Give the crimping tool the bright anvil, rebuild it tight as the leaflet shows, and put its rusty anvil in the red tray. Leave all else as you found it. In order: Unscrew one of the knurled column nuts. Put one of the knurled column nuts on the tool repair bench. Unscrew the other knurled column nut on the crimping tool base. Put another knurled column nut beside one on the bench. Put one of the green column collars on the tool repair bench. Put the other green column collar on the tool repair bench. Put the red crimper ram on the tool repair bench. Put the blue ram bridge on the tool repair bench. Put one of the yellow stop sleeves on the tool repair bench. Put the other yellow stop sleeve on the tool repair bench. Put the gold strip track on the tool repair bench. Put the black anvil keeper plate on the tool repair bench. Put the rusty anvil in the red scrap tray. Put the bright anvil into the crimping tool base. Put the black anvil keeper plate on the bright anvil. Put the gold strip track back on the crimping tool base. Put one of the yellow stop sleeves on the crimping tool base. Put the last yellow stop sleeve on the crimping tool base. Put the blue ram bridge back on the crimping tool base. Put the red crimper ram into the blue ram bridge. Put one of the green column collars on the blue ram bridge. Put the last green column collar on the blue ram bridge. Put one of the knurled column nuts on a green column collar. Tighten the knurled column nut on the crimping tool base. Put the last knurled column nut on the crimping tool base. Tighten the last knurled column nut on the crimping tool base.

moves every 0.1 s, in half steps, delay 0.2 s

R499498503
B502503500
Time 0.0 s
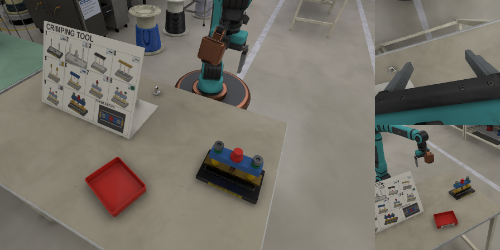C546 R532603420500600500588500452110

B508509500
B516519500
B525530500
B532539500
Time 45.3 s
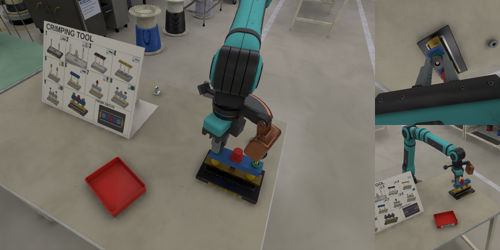C546 R522615339500600500558500582023

R500498502500358500500
R500498502500366500500
R500498502500406500500
R501498503500458500513
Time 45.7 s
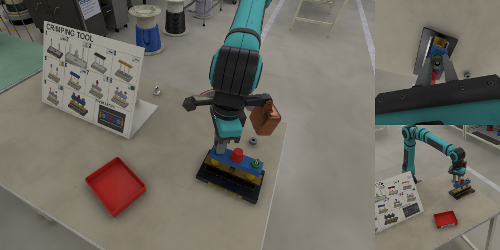C546 R522615339500600500478500598023

R501498503500532500500
R500498503500590500500
R499496502500628500500
R499496502500640500500
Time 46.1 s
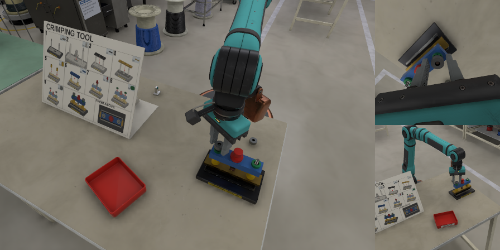C546 R522615339500600500445500584036

R500496502500642500500
R500498502500642500500
R500498502500642498500
R501498502499642498500
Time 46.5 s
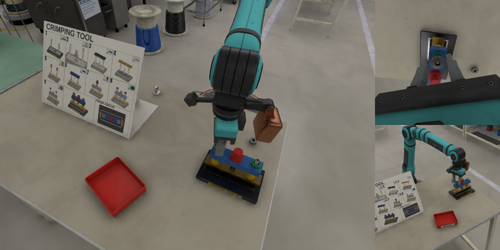C546 R522615339500600500520500598036

R500498503500642500500
R500496503500640500500
R501498503499640502500
R501496503499640502500
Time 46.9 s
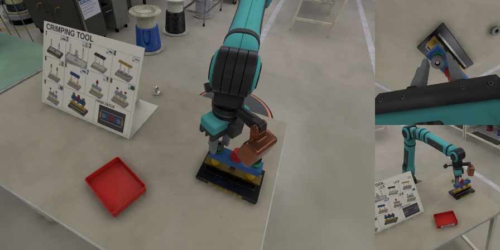C546 R522615339501600500586499551036

R500498504500642500500
R500496502500642500500
R499498503500642500500
R501496502500642500500
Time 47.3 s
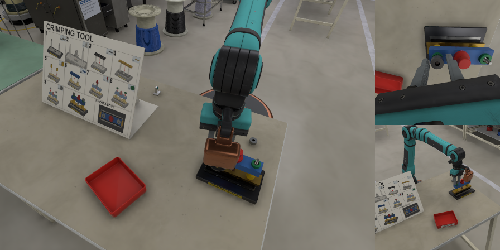C546 R522615339500600500595500470036

R500498503500642500500
R500498503500642500500
R499498502500640500500
R500498502502640500500
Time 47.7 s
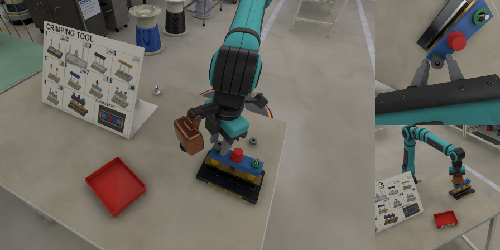C546 R522615339501600499541499409036

R500496502502640498500
R500498502502642498500
R501498502500642500500
R501498502500642500500
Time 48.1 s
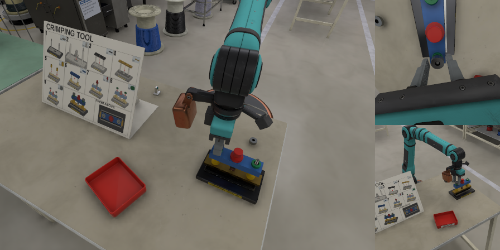C546 R522615339500600500460500408036

R501496501500640500500
R499496502501634498500
R499498502501594498500
R500498502500550498500
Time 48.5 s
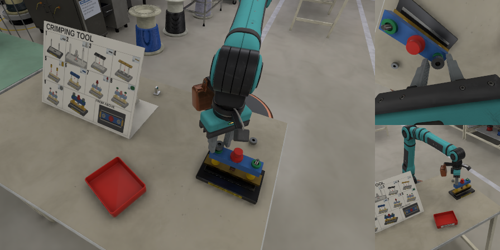C546 R522615339500600499405500468036

R500498502500514500500
hold
hold
R500498502500452500464
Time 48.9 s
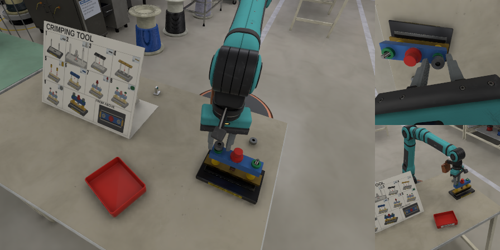C546 R522615339501600499401501510036

R500498502500406500500
R500498504500368500500
R500496504500360500500
R499496502499360502500
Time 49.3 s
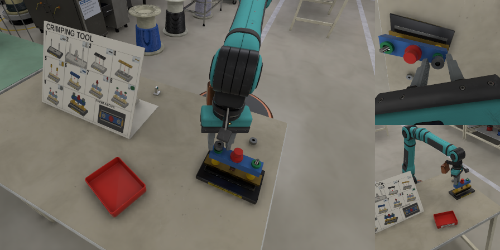C546 R522615339500600500401500488036

R499496502497360501500
R501498501499360501500
R501498502498358501500
R501498502498358501500
